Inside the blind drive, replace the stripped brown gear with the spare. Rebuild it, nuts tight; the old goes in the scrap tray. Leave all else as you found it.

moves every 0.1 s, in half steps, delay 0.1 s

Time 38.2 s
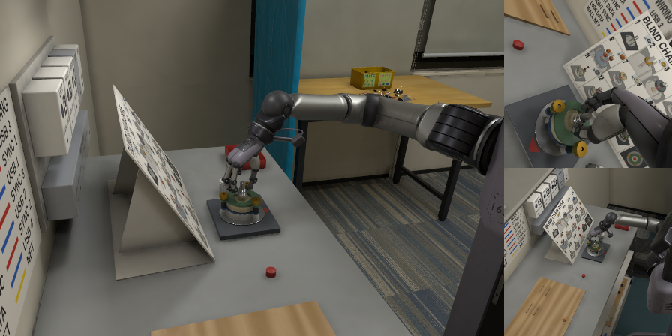C526 R499617462500600500416500446027t513519604i520559605m506559605r492534556e581584512

Rt500504500i500495500m500495500
Rt500504500i500495500m500495500
Ri500495500m500495500
Rt500504500i500495500m500495500
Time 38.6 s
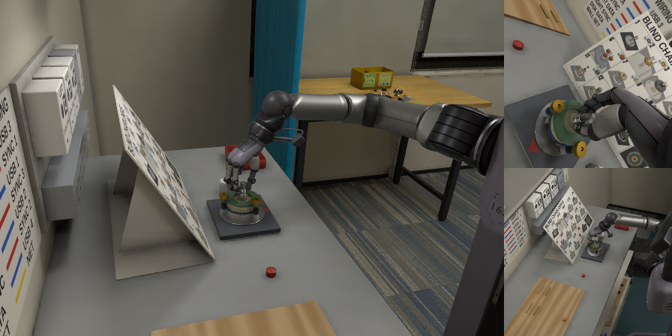C526 R499617462500600500416500446016t513525604i520552605m506553605r492534556e581584512

Rt500502500i500495500m500495500
Rt500501500i500499500m500499500
Rt500506498i499498498m499498498r500500499
R502500499t501510497i499496498m499496498r500500497
Rt501512496i499495498m500495497
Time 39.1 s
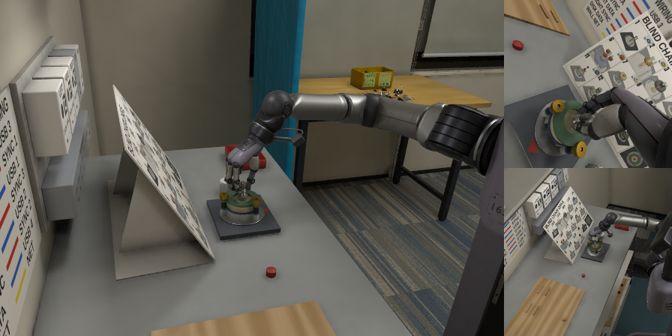C526 R499617462500600500416500446013t513525605i520550606m505551606r492534556e581584512

Rm500495498
Ri499494498r500500498
Rm500494498r500500498
R501492497r500500498
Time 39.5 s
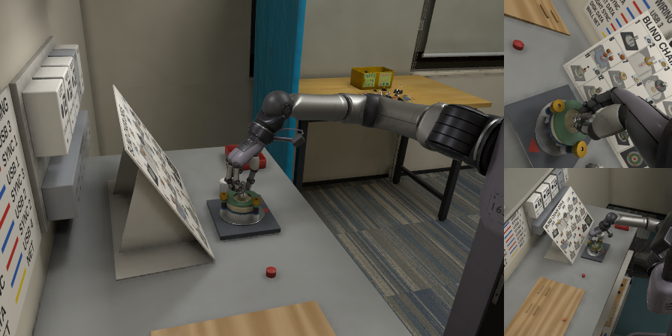C526 R499617462500600500416500446011t513527604i520550605m505551605r492534553e581584512

R501484497
R501474497r500500498
R502468499
R500462500
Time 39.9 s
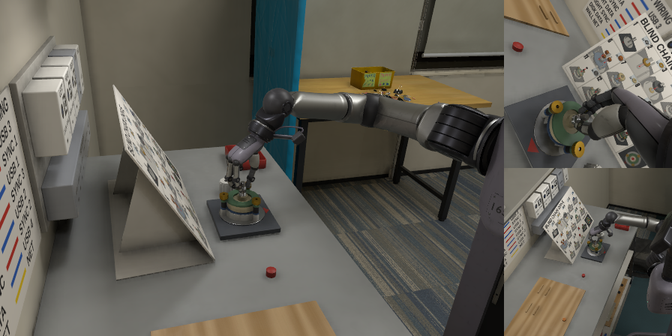C526 R499615462500600500416500446011t513527604i520550605m506550605r492534550e581584512

R500460500r500501498
R501470497
R501484497
hold
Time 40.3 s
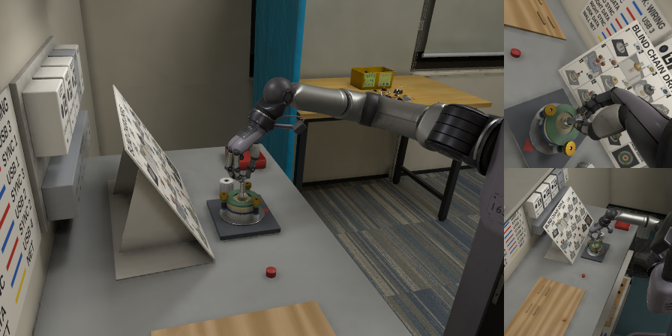C526 R499609462500600500416500446011t513527604i520550605m506550605r492535548e580583511

Rm499494497r500501499
hold
R502498495
R502494481500496500500
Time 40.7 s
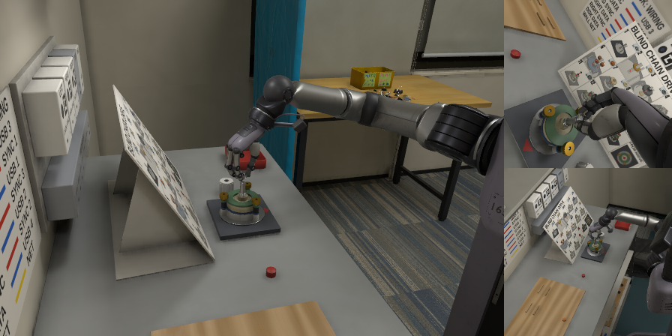C526 R499608462500600500416500446010t513527604i520550605m505550605r492536547e580583511

R502488461500492500500
R505488426500486500500
R506492396501480502500
R507498373501476502500
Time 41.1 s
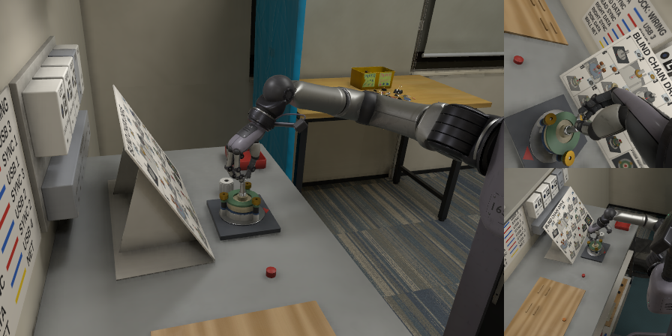C526 R499607456500600500418500442010t513527604i520550605m505550605r492536547e577582510

R508500361500474500500
R509500354500472500500
R510502356498472501500
R508518370498472501500
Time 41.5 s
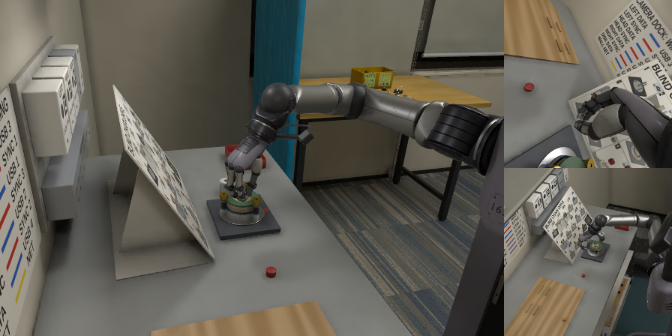C526 R500607434500600501428500431010t513527604i520550605m505550605r492536547e566575504

R507538391498474501500
R506564423500478500500
R504582455500482500500
R503592480500484500500
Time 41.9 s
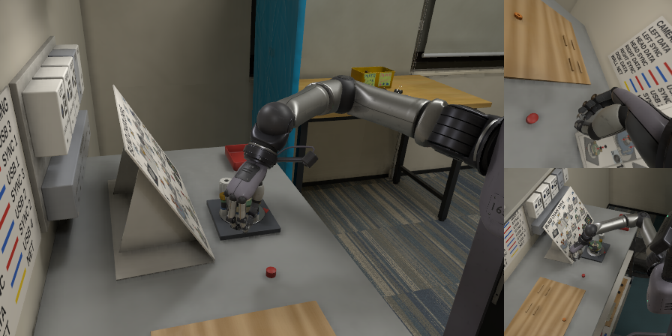C526 R501612414500600500440500420010t513527604i520550605m505550605r492536547e556569494

R502592495498486501500
R501578497498488501500
R502562499
R502544499500496500500
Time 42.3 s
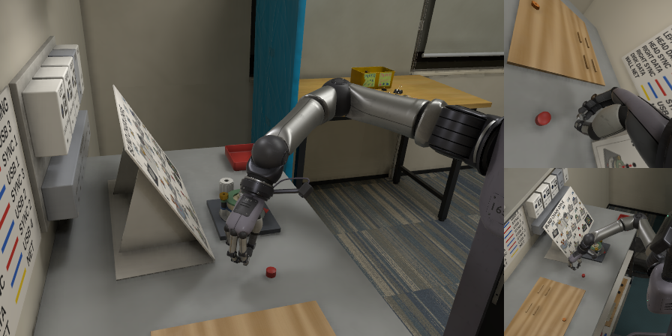C526 R501628411500600500447500415010t513527604i520550605m505550605r492536547e554571492

R502532499
R502518499
hold
hold
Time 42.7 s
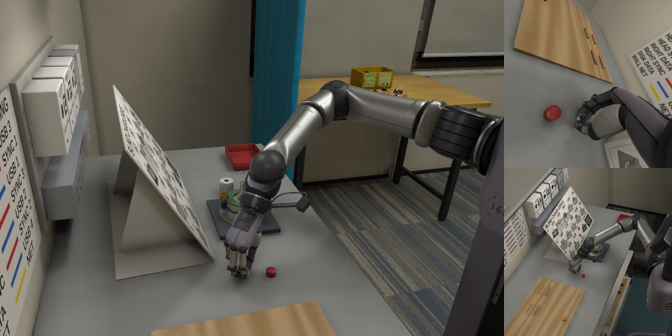C526 R501635411500600500449500414010t513527604i520550605m505550605r492536547e553572491

hold
Rt501505499i499497499m500498499
R502500499500498500500t500499500i500499500m500499500
Rt500498500i500502500m500502500
R500500500500500500500t500497500i500503500m500503500
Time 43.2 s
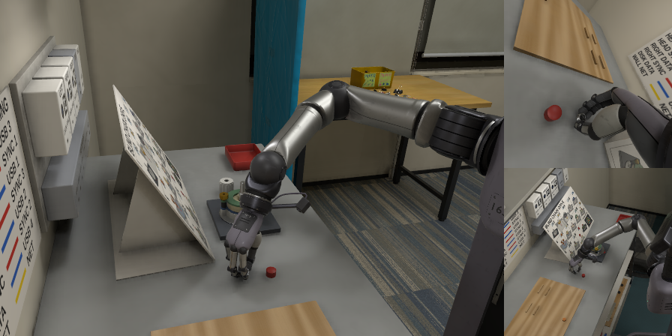C526 R501635411500600500449500414011t512526604i520550605m505550605r492536547e553572491

Rt500497500i500505500m500504500
R502498499t500492500i500510500m500508500r500499502
R502490499t500491500i500511500m500507500r500499504
R502476499t500491500i499510500m500506500r500499504
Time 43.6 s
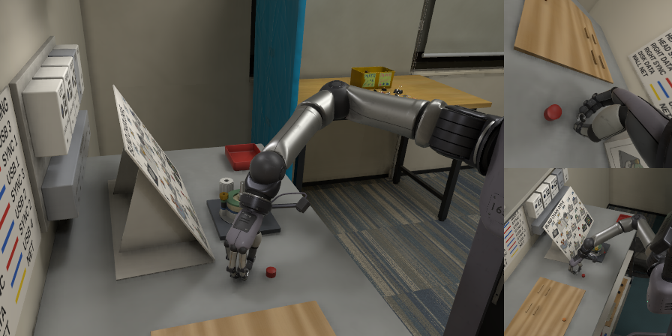C526 R501635411500600500449500414019t512523604i520554605m505555605r492536547e553572491

R501458497t500498500i500503500r500499505
R501444497t500501500i500499500r500499504
R501424497500502500500r500499504
R501410502500504500500
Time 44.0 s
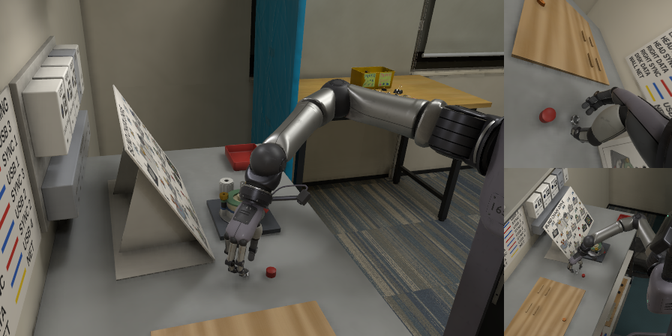C526 R501629411500600500449500414033t512516604i520562605m505560605r492534553e553571492

R502400513
R501402529500506500500
R498422562500508500500
R496444594500510500500
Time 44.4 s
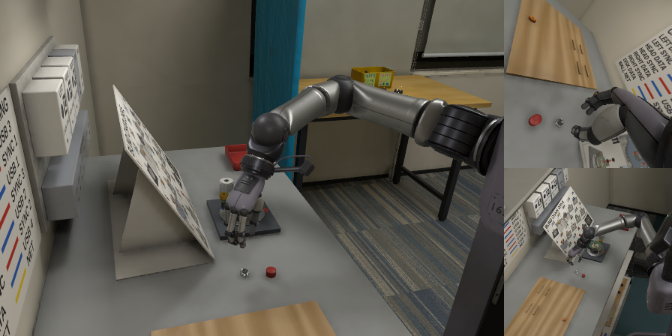C526 R501614413500600500447500415031t512517604i520561605m505561605r492534555e556569494

R494470622500510500500
R496486634502510499500
R495496637502510499500
R495498635502510499500
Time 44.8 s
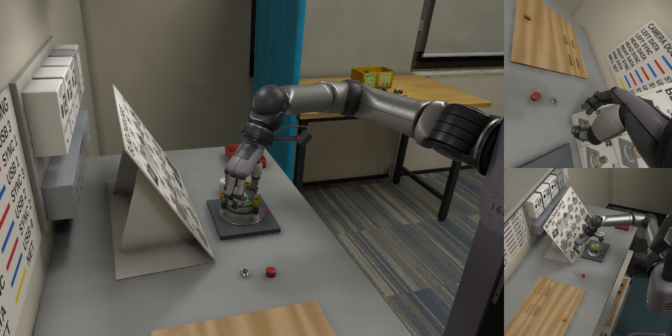C526 R500606432500600499442499419031t512517604i520561605m505561605r492534555e565574503

R495500628500510500500
R495502615500508500500
R496508585503506501500e533514517
R499514555503504501500
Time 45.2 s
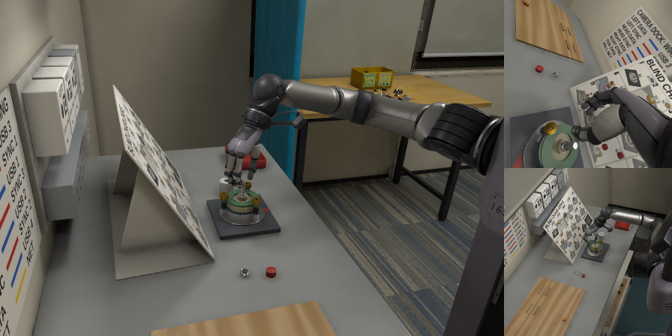C526 R499606455500600499437499422031t512517604i520561605m505561605r492534555e575582509

R499512525
R500506509500502500500
hold
hold
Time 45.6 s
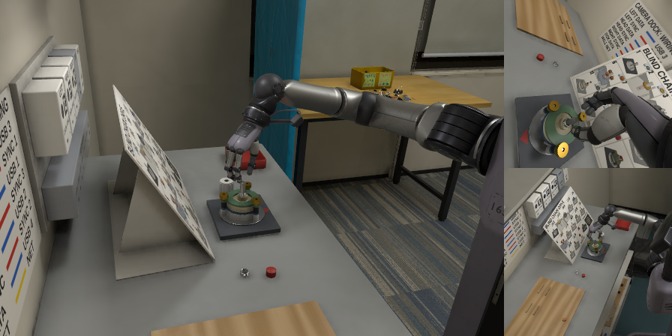C526 R499608462499600500436500423031t512517604i520561605m505561605r492534555e578583511

hold
R501518497
R501536497
R501546497502500499500
R501544497
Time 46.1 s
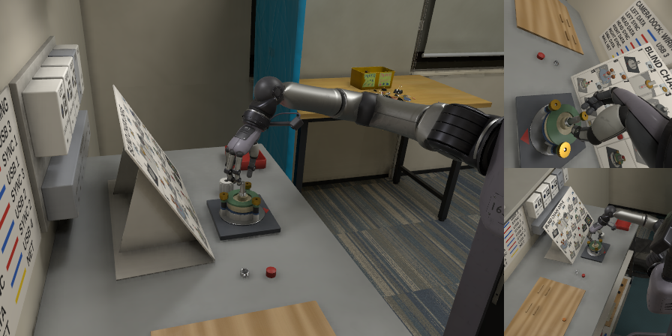C526 R499611462500600500436500423031t512517604i520561605m505561605r492534555e578583511

R501538497
R502530499
R500518500
hold
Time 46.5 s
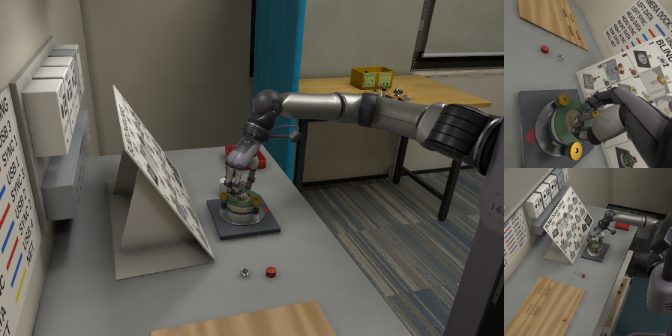C526 R499618462500600500436500424031t512517604i520561605m505561605r492534555e579583511

hold
hold
Rt500503500i500497500m500497500
Ri500496500m500496500
Rt500504500m500496500
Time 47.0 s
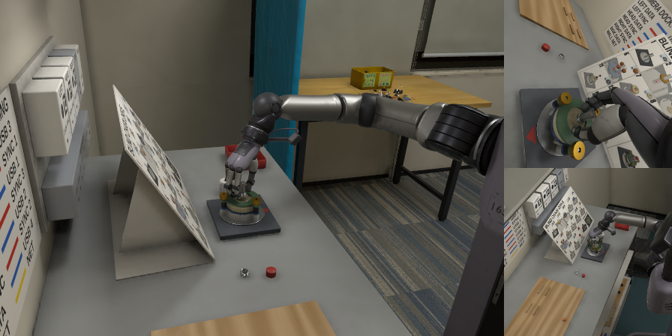C526 R499619462500600500436500424028t512519604i520560605m505559605r492534555e579584511

Ri500496500m500496500
Rt500503500i500496500m500496500
Rt500503500m500496500
Ri500496500m500496500
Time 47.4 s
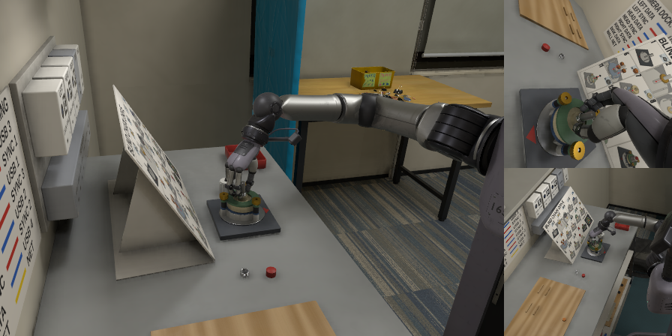C526 R499619462500600500436500424020t513522604i520555605m505554605r492534555e579584511

Rt500503500i500496500m500496500
Rt500503500i500496500m500496500
Rt500503500i500496500m500501500
R502500499t500503500i500496500
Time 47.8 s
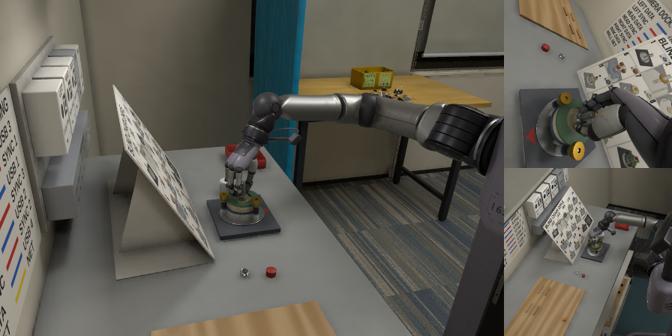C526 R499619462500600500436500424013t513525604i520551605m505551606r492534555e579584511

Rt500501500i499500500m500498499
Rt501505499i499498499m500496499r500500499
Rt501504499r500500497
Rt501505499
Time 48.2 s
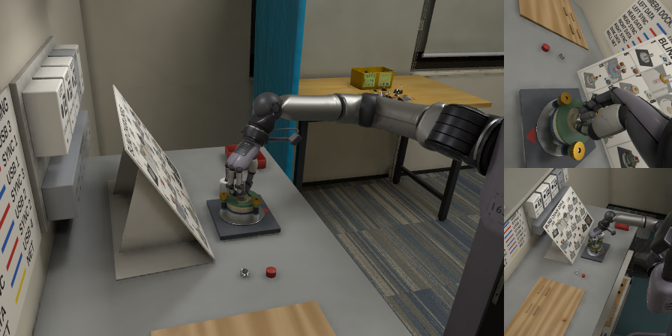C526 R499619462500600500436500424012t513526604i520550605m505551605r492534555e579584511

Ri499497499m500496499
Rt501507498i499496499m500495498r500500498
R502494499t501508498m500494498r500500498
R502488499t501509497i499495498r500500498
R502480499m500493497r500500498
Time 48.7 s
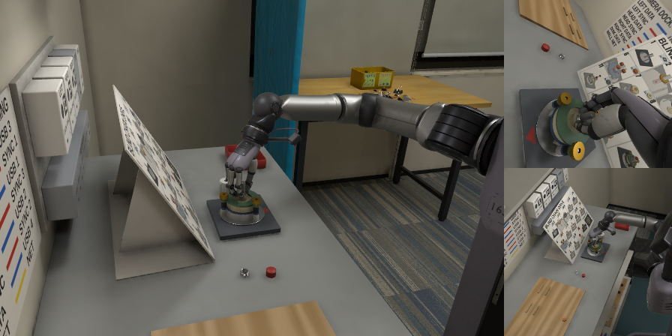C526 R499619462500600500436500424011t513527604i520550605m505551605r492534551e579584511

R501474497t500510497i499493498m500494498r500500498
R501466497r500501498
R501458497r500501498
R501456497
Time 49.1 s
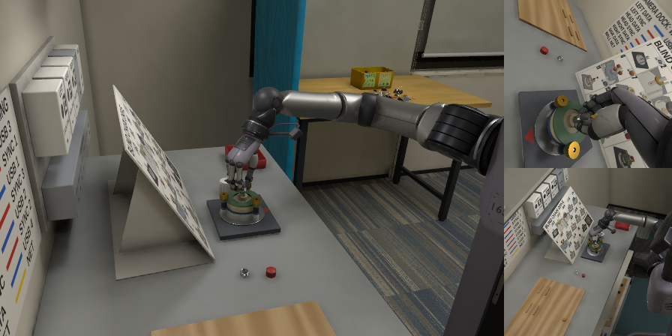C526 R499615462500600500436500424010t513527604i520549605m505550605r492534549e579583511

R501460497
R502474499t501510497i499495498r500501499
hold
hold
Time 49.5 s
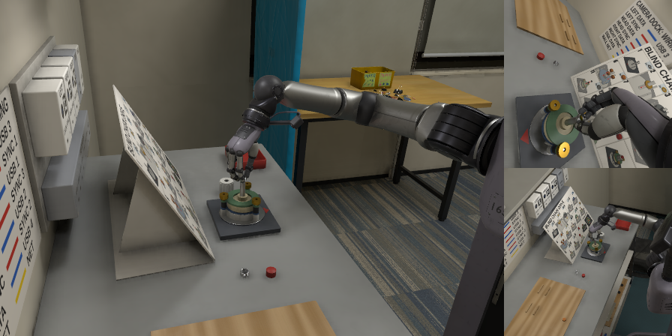C526 R499609462500600500436500424010t512527604i520549605m505550605r492535548e578582511

hold
R511492508500494500500
R523486520500484500500
R545486540500474500500
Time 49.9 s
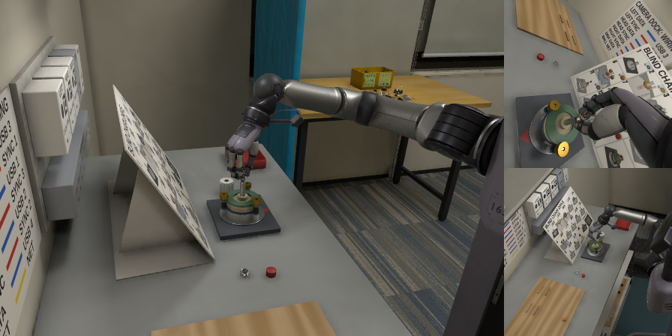C526 R499608462500600500436500423010t512527604i520549605m505550605r492536547e578583511

R565492557500464500500
R581502571500454500500
R585512576500448500500
R575534568500450500500
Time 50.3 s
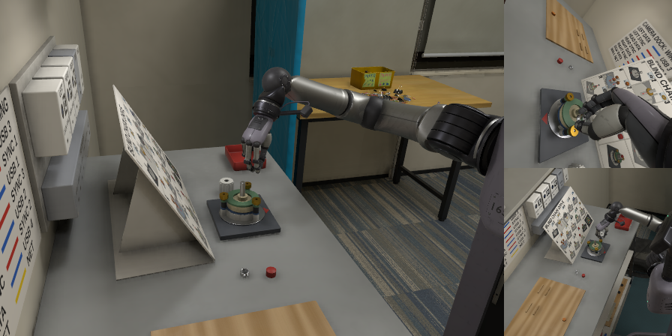C526 R509607471500600500452500412010t512527604i520549605m505550605r492536547e585587513

R557554550499454498500
R533574530501462497500
R516584514501468497500e508516498
R507586505502472499500
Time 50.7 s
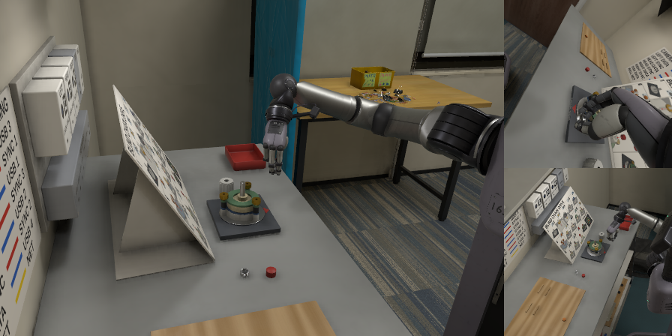C526 R520615481500600500478499402010t512527604i520549605m505550605r492536547e592591514

R502582499500476500500
R501566497500482500500
R501550497500488500500
R501536497
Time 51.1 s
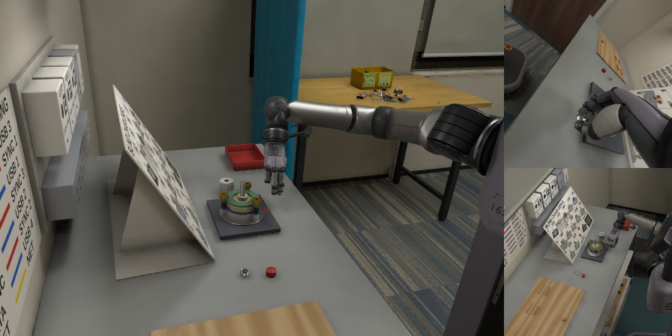C526 R520629482500600500493500400010t512527604i520549605m505550605r492536547e592593513

R502526499
R502516499
hold
hold
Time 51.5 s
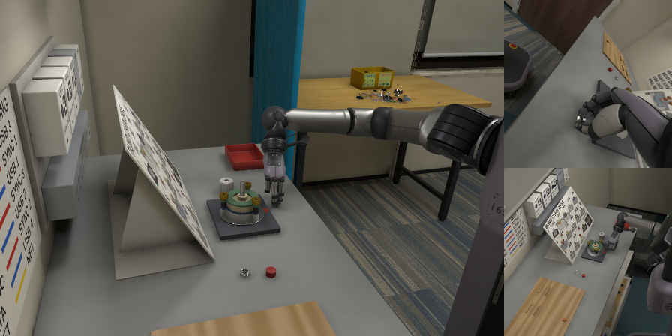C526 R521635482500600500496500400010t512527604i520549605m505550605r492536547e591593513

hold
R499500498500498500500t501505499i500498500m500497499
Rt500501500i500499500m500499500
Rt500498500i500501500m500502500
Rt500498500i500503500m500503500
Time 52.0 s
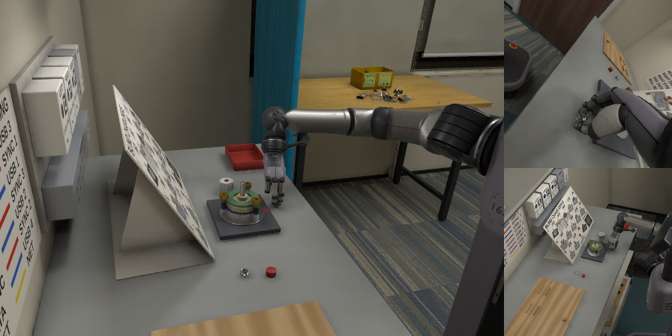C526 R520635482500600500496500400011t513526604i520549605m505550605r492536547e591593513

Rt500497500i500504500m500505500
R501498497t500492500i500510500m500511500r500499502
R501488497t500490500i500511500m500511500r500499504
R502476499t500491500i500508500r500500505
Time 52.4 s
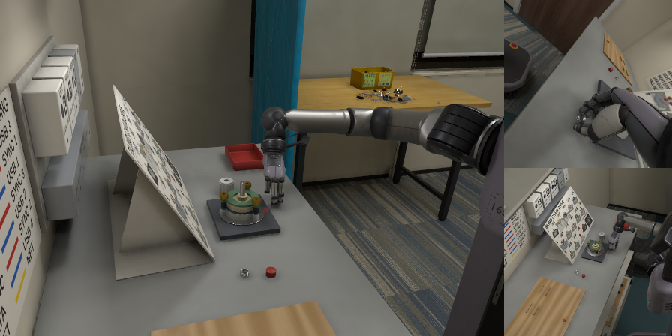C526 R520635482500600500497500400019t513523604i520554605m505555605r492535547e591593513

R502458499501504502500t500498500i500502500m500502500r500499505
R501442497503512501500t500502500m500499500r500499504
R499422498503532501500m500498500r500499503
R498408496503554501500e524506503
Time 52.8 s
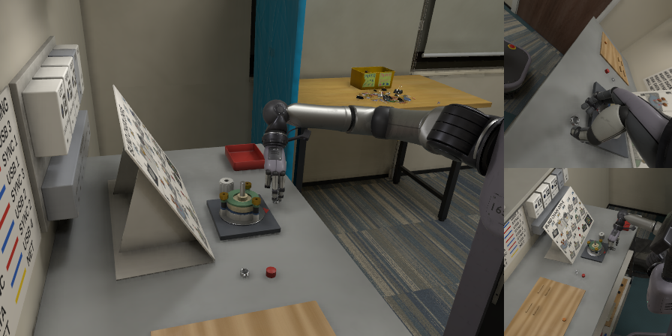C526 R521629482499600500494500400033t513516604i520561605m505562605r492534553e592592514

R490400489501574502500
R480406483502588504500r500500501
R470428477502594504500
R466452472503598505500
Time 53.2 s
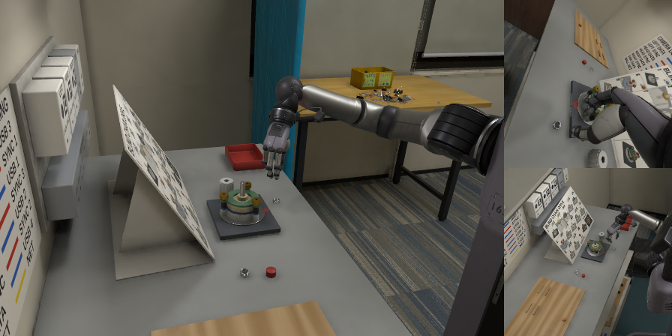C526 R519613481499600502457501410030t513518604i520561605m505561605r492534555e595592514

R460472466501598506500e496490502
R454484463502598508500
R450492458500598509500
R447496457500598509500
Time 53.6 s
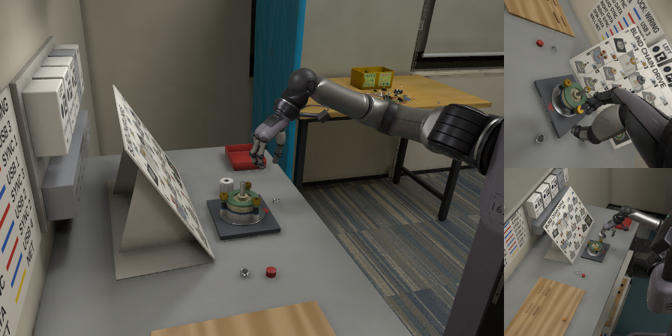C526 R512607476498600505414501449030t513518604i520561605m505561605r492534556e595590515

R444498457500598509500
R443498455501598511500
R443498455499598512500
R443498455500598513500
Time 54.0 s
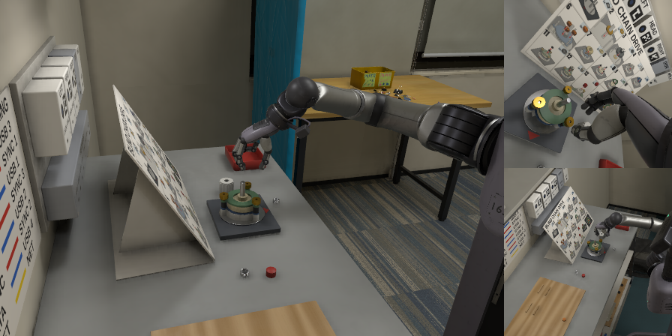C526 R503606469497600507400497504030t513518604i520561605m505561605r492534556e583583513

R444498457499598512500
R448500459499596512500
R458508465499588512500
R469516473499576512500
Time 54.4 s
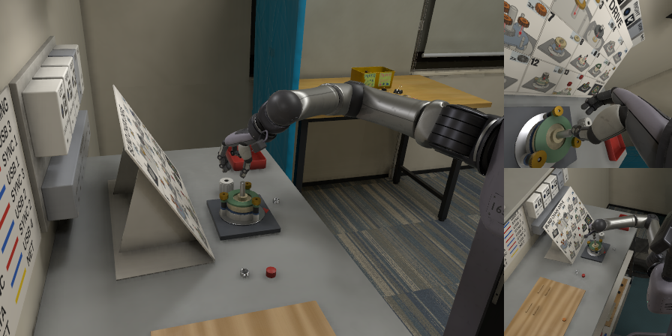C526 R493606462495599509419491559030t513518604i520561605m505561605r492534556e563573502

R483522484500558509500
R492522493501540506500
R498514496500522504500
hold
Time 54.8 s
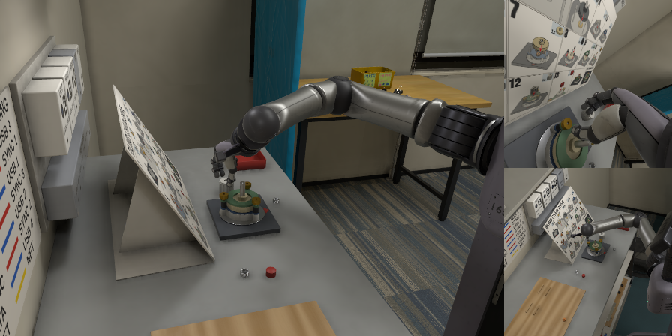C526 R488610459494599511448487585030t513518604i520561605m505561605r492534556e553569491

hold
R502498499500500500500
hold
R502500499
R502514499t500504499i500497499m500498499r500500499
R502528499t500502500i500498500m500498500r499500500
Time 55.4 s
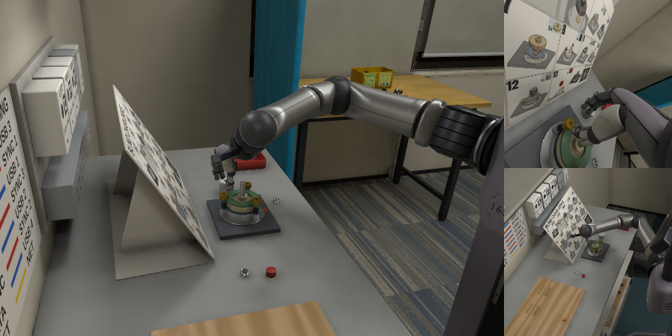C526 R488611459494599511452487587030t513518604i520561605m505561605r492534556e553569490

R502536499t500503500m500498500
R502534499t501506499i500497500m500497499r500500498
R502530499t500499500i500500501m500500501r501500500
R502524499i500501500m500501500
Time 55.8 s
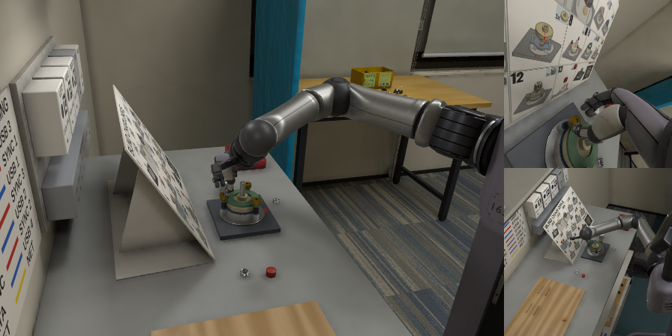C526 R488616459494599511452487587024t513522604i520558605m505558605r491534555e552570490

Rr500500501
R502506499
hold
hold
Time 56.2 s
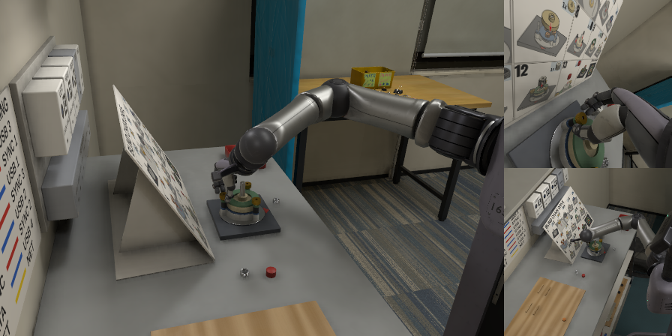C526 R488620459494599511452487587027t513520604i520559605m505559605r492534555e552570490

hold
Rt500504500i500495500m500496500
R502498499500498500500
R502498499500496500500i500495500m500496500
Rt500503500i500495500m500496500
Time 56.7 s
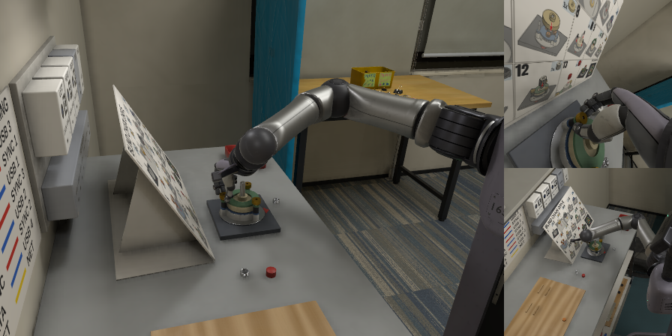C526 R488620459494599511451487586020t513523604i520555605m505556605r492534555e552570490

R502498499500496500500t500503500i500495500m500496500
R502498499500494500500i500495500m500496500
R502498499500478500500t500501500i500500499m500495500
R504498498500458500500t500503499i499497499m500499499
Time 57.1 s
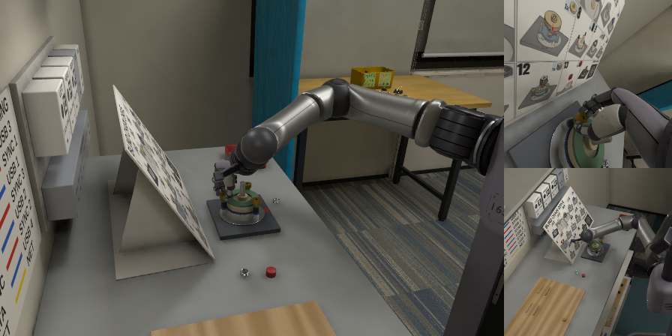C526 R488620459493599511448487585015t513525604i520551606m505552605r492534555e553571491

R504498498500430500500t501511497i499494498m500496498r500500498
R504498500500408500500t501514496i498492498m500495497
R503498501500394500500r500500497
R503498501500388500500i499492497m500494497
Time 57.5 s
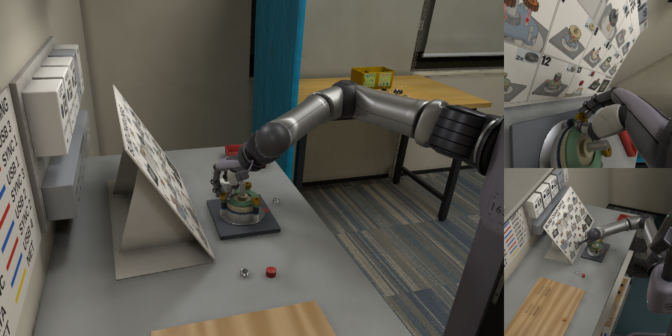C526 R488620459490599507418488556012t514527604i520551605m505551605r492534554e560573499

R503498501500386500500t500514495i499490497m499493497r500500498
R503498501500386500500t500516494i498490496m499492496r500500498
R503498501498388501500t500518493i498489496m499491496r500500498e553514529
R501500502498390501500m500491496r500500498
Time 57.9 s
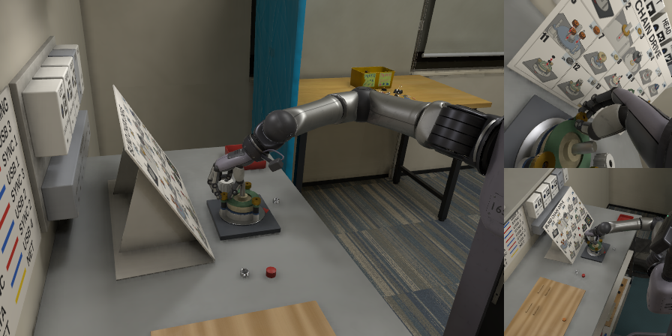C526 R489620459489599500401489492010t513528603i520550605m504551604r492534551e574579509

R499498503498392501500t501517494i498489496r500500498
R498498501499392503500r500501498
R498498501498392501500
R498498501498388501500
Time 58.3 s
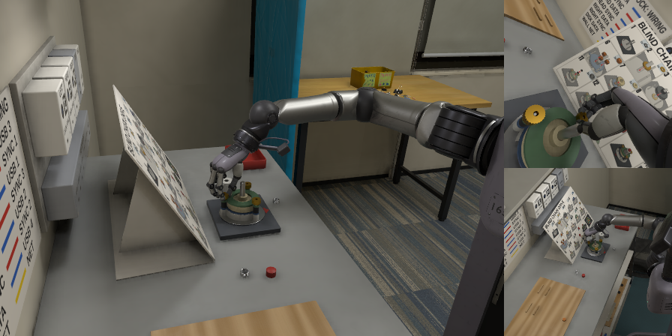C526 R489620459491599492426488434010t513528604i521550605m505551604r492534549e576580510

R497500499498386501500
R497498499498386501500r500501499
R497498499500386500500
R497498499500386500500
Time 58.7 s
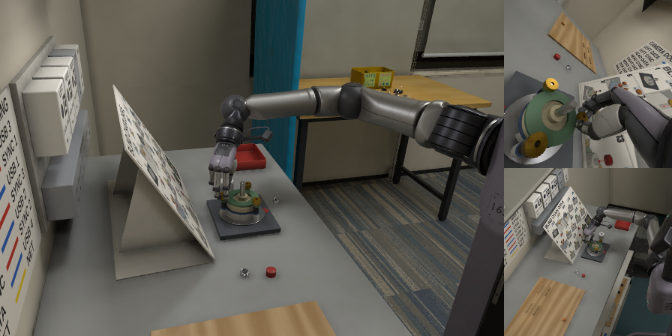C526 R488620459498599488482487402010t513528604i521550605m505551604r492535548e565576503

R498498496500396500500
R498498496500414500500
R500498496499442498500
hold
